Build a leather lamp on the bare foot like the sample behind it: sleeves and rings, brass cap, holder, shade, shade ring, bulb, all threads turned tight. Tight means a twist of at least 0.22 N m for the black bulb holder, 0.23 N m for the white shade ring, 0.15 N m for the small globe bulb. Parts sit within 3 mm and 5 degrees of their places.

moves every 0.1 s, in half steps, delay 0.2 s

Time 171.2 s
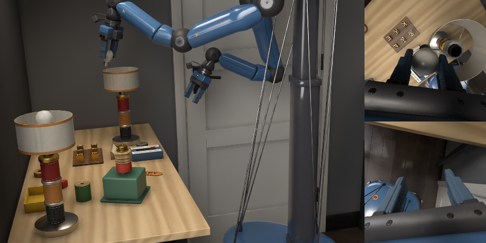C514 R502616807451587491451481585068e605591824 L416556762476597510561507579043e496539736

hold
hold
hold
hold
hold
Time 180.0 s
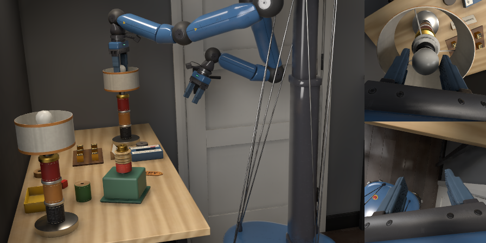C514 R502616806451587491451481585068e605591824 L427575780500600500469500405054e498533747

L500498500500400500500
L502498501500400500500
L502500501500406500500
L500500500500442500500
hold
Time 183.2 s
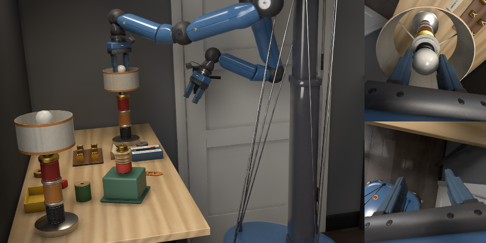C514 R502616806451587491451481585068e605591824 L427575780500600500413500451043e498532747

L501500502500606500500
L502500501500606500500
L502502501500604500500
L501502502500590500500
L501500502500574500500
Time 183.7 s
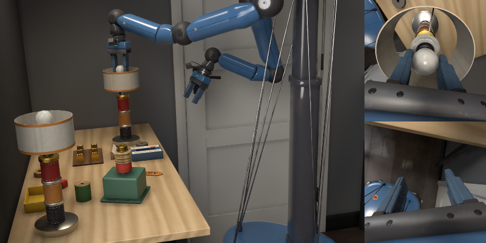C514 R502616806451587491451481585068e605591824 L427575780500600500413500550043e498533747

L502500501500558500500
L502500501500544500500
L502500501500526500500
hold
L500500500
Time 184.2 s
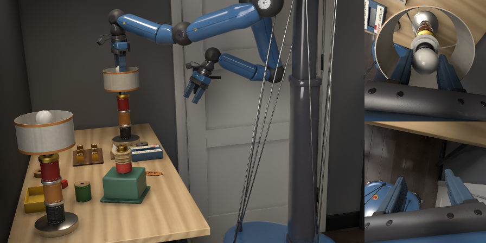C514 R502616806451587491451481585068e605591824 L427575780500600500461500592044e498533747

hold
L500500500500506500496
L500500500500532500500
L500500500500554500500
L500500500500540500500
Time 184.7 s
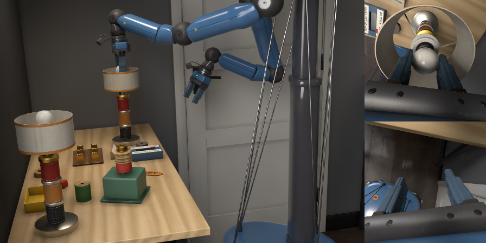C514 R502616806451587491451481585068e605591824 L427575780500600500466500594044e498533747

L500500500500516500500
hold
hold
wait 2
L500500500500504500516
hold
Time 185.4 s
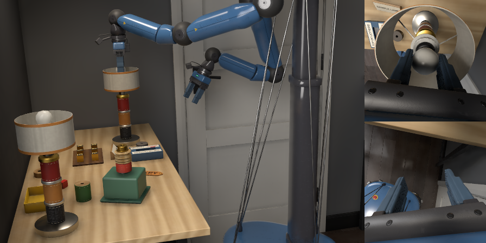C514 R502616806451587491451481585068e605591824 L427575780500600500491500600043e498533747

hold
hold
hold
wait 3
L500478500
L499456504500500500534
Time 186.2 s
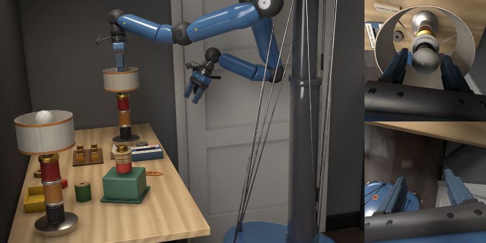C514 R502616806451587491451481585068e605591824 L427575780500600500493500600059e498533747

L497440520503500505500
L496436540507500512500
L504444557511500521500
L515462562516500527500
L532478552517500529500
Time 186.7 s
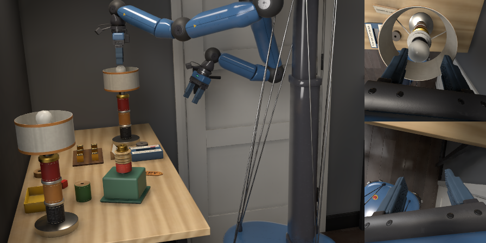C514 R502616806451587491451481585068e605591824 L426563784495600503493497600059e498528750

L544486538517500531500
L553494528517500531500
L561500520517500531500
L574506509517500531500
L582512501517500529500
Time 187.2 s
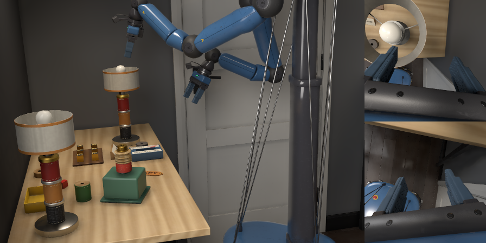C514 R502616806451587491451481585068e605591824 L435557797467593518496480598093e509550753

L585518489514500526500
L582524478508498523500
L563522479506498516500
L541516484504500507500
L519508492501500502500
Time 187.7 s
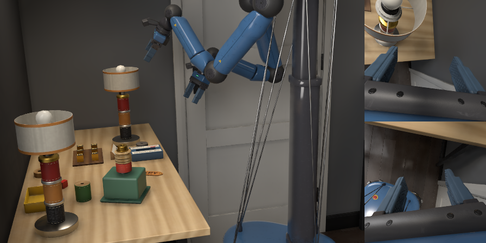C514 R502616806451587491451481585068e605591824 L458561796444577530503466594093e532576746

L504504499
hold
hold
hold
hold
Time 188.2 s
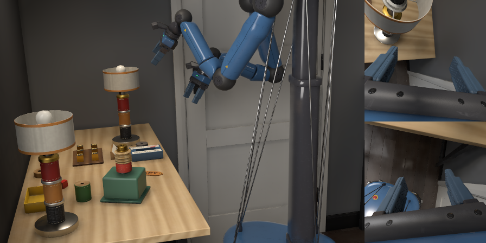C514 R502616806451587491451481585068e605591824 L463563794441574531504464593093e538580743

hold
hold
hold
hold
hold
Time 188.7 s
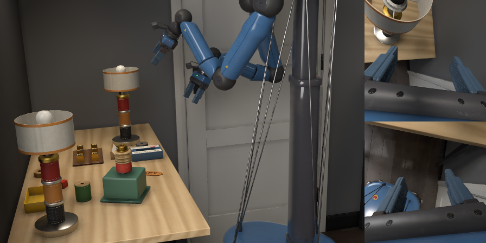C514 R502616806451587491451481585068e605591824 L463563794441575531504464593093e538580743

hold
hold
hold
hold
hold
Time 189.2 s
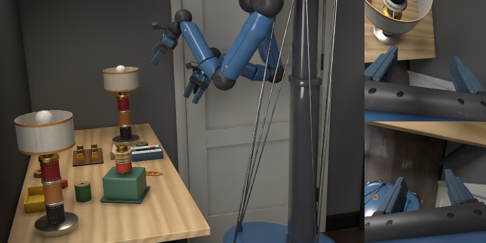C514 R502616806451587491451481585068e605591824 L463563794441575531504464593093e538580743

done
